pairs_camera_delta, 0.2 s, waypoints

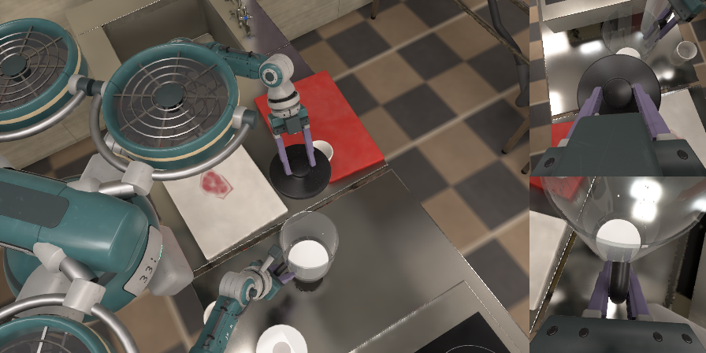R 52 231 1043, 47 5 88, 67 63 -39, 18. L 81 -27 1000, 25 84 48, -94 33 -10, 50. Camera 1204, -8 -45 -89

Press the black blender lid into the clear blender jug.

R: position x=+2 y=-2 z=-3 rotation rx=+0.8 ry=+0.8 rz=-0.5 grip=-18 | L: position x=+1 y=+0 z=+0 grip=-9
